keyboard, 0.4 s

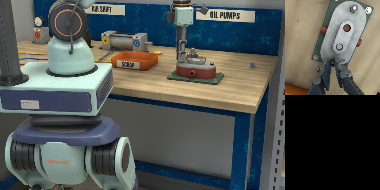R 133 406 1442, 0 100 0, 21 0 -98, 12. Camera 487, -1 36 93, 100 2 0

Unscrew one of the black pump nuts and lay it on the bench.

> d1 z15
